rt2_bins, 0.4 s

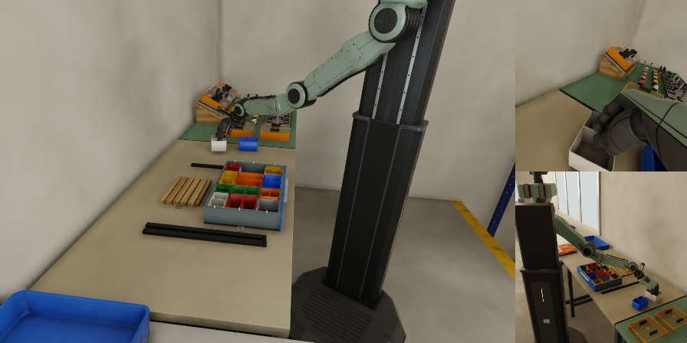R -22 -790 60, 26 -31 -91, -73 -68 2, 0, tips 19 48 148, 30 65 149, 8 65 150, -13 49 73. Base. Camera 1176 304 653, -74 -52 -43, -59 81 4

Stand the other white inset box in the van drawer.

0 128 128 179 128 128 128 255 128 128 128 128 127 128 128 128 128 128 129 125 128 128 128
